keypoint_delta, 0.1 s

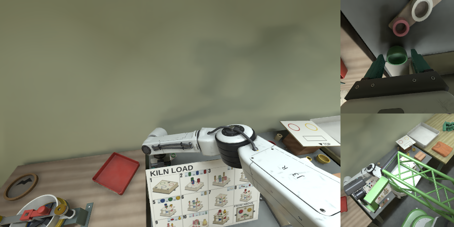R -45 689 292, 6 94 -34, 99 0 16, 70. Base. Camera 1481, 0 67 75, 100 0 0

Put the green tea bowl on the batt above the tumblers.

R500505500523501504477501497 B500500500
